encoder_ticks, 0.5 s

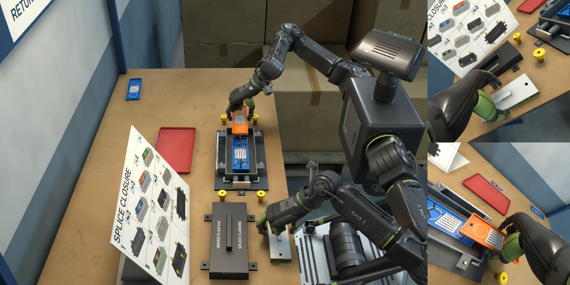R joints 110 44 -92 120 72 -84 78, 460 -127 90, 1 0 -100, 100 0 1, 34, tips 15 14 125, 15 80 126, 6 44 64, -10 42 58, -21 41 52. L joints 135 97 -119 138 74 -77 43, 357 342 36, 0 -1 -100, -100 0 0, 61, tips 15 -9 125, 24 -85 126, 7 -85 125, -10 -43 56, -22 -42 51. Torso joints 240. Base. Camera 490 1133 996, 4 -78 -63, -100 -3 -2
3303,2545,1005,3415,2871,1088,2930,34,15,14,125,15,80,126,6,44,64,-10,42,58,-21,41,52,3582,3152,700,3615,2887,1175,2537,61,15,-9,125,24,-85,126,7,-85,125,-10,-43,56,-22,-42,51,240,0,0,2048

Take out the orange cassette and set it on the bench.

3295,2793,1011,3428,2894,1147,2705,19,15,21,124,16,73,125,6,44,64,-10,42,58,-21,41,53,3629,3112,761,3582,2978,1109,2528,60,15,-9,125,24,-84,126,7,-85,125,-10,-40,62,-21,-40,57,240,0,0,2048
